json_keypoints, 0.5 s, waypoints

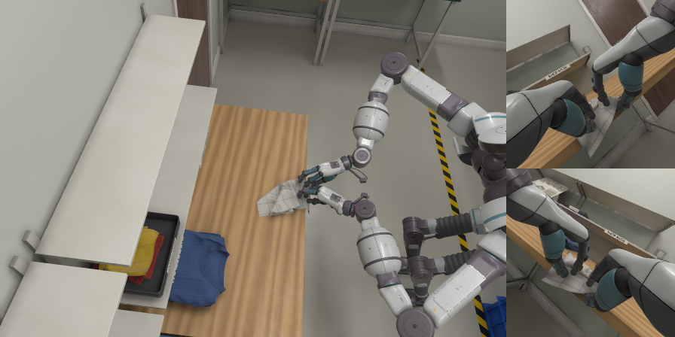R 747 -81 792, 54 20 -81, 76 28 58, 29, tips 21 46 153, 29 84 155, 6 109 154. L 747 3 793, 54 -20 -82, -77 28 -58, 17, tips 22 -57 152, 30 -80 154, 6 -108 154. Base. Camera 999 883 2194, 1 -59 -81, -99 -10 7
{"right": {"points": [681.6, -105.3, 890.0, 728.1, -87.8, 778.0, 765.9, -74.0, 806.7], "thumb": [21.2, 46.5, 153.2], "index": [29.4, 83.5, 154.8], "middle": [5.9, 109.0, 154.4]}, "left": {"points": [682.1, 26.2, 890.7, 733.0, 7.8, 782.0, 761.3, -2.4, 803.3], "thumb": [21.7, -56.7, 152.4], "index": [29.9, -80.0, 154.3], "middle": [5.7, -108.1, 154.4]}, "base": [0.0, 0.0, 0.000]}

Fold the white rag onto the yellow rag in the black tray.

{"right": {"points": [681.6, -105.4, 890.0, 729.4, -87.4, 779.0, 764.5, -74.5, 805.7], "thumb": [21.4, 50.7, 153.2], "index": [29.4, 83.7, 154.8], "middle": [5.9, 109.2, 154.4]}, "left": {"points": [682.1, 26.3, 890.7, 735.3, 7.0, 783.7, 759.0, -1.6, 801.5], "thumb": [21.4, -55.9, 153.3], "index": [29.9, -73.0, 154.4], "middle": [5.7, -100.1, 154.4]}}
